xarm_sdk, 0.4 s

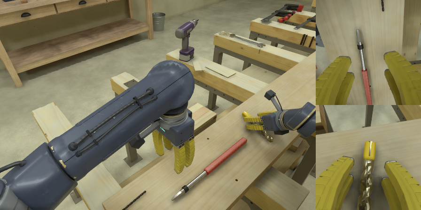R 519 -351 60, 74 -18 -64, -24 -97 0, 46. L 472 84 200, 3 -4 -100, 100 8 3, 50. Camera 173 306 668, 67 -41 -62, -56 -83 -5
right.set_servo_cartesian([519.3, -350.7, 59.8, 179.8, -49.8, -13.8])
right.set_gripper_position(356)
left.set_servo_cartesian([471.6, 83.8, 199.6, 178.5, 2.4, 94.8])
left.set_gripper_position(384)

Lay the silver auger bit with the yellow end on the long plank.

right.set_servo_cartesian([519.5, -350.2, 87.8, 179.8, -49.8, -13.7])
right.set_gripper_position(354)
left.set_gripper_position(379)
